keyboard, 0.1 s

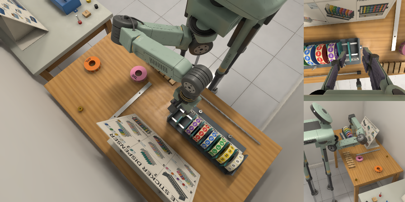R 94 734 229, -9 99 -4, -64 -2 76, 46. Base. Camera 904, -3 94 34, 100 3 0

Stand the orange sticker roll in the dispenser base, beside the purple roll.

> a19 r3 w14 k1 e2 j1 z40
